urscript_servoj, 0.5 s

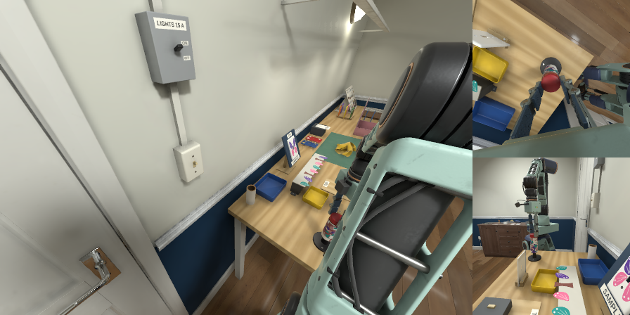R joints 49 15 2 112 0 53 47, 314 -312 178, 0 1 -100, -100 9 0, 42. Torso joints 351. Base. Camera 7 120 686, 82 -15 -56, -18 -98 0
servoj([0.8623, 0.2652, 0.0291, 1.9635, -0.0040, 0.9225, 0.8267])
rq_move(177)
set_torso([0.351])
set_base([0.000, 0.000, 0.0000])

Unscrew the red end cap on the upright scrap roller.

servoj([0.9850, 0.2718, 0.1656, 1.9584, -0.0454, 0.9142, -0.1769])
rq_move(196)
